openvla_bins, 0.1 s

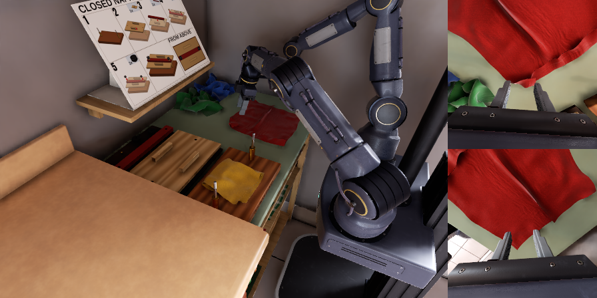R 259 -207 1249, -1 76 65, -35 -61 71, 40. L 69 -165 1193, -19 72 66, 15 69 -71, 44. Base. Camera 680, 1 -79 -61

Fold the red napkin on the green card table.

130 132 122 128 138 137 93 128 126 132 127 134 135 101 128 128 128
